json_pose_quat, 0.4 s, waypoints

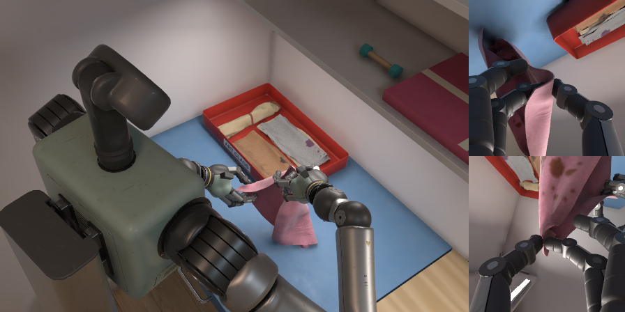R 508 -84 298, 45 74 -50, -89 32 -33, 0, tips 0 -13 146, 23 38 147, 0 5 142, -23 38 147. L 467 49 169, 73 -32 -60, 63 67 40, 0, tips 0 10 145, 23 -30 147, 0 -5 139, -23 -30 147. Base. Camera -284 -606 1349, 50 47 -73, 69 -73 1
{"right": {"position": [0.508, -0.084, 0.298], "rotation": [0.476, -0.563, 0.658, 0.154], "gripper": 0.000, "thumb": [0.000, -0.013, 0.146], "index": [0.023, 0.038, 0.147], "middle": [0.000, 0.005, 0.142], "ring": [-0.023, 0.038, 0.147]}, "left": {"position": [0.467, 0.049, 0.169], "rotation": [0.446, 0.408, 0.797, 0.024], "gripper": 0.000, "thumb": [0.000, 0.010, 0.145], "index": [0.023, -0.030, 0.147], "middle": [0.000, -0.005, 0.139], "ring": [-0.023, -0.030, 0.147]}, "base": [0.000, 0.000, 0.000]}

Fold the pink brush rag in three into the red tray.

{"right": {"position": [0.515, -0.090, 0.319], "rotation": [0.494, -0.586, 0.633, 0.108], "thumb": [0.000, -0.008, 0.144], "middle": [0.000, -0.002, 0.138]}, "left": {"position": [0.486, 0.062, 0.206], "rotation": [0.452, 0.482, 0.748, 0.064], "thumb": [0.000, 0.008, 0.144], "index": [0.023, -0.031, 0.147], "middle": [0.000, 0.002, 0.136], "ring": [-0.023, -0.029, 0.147]}}
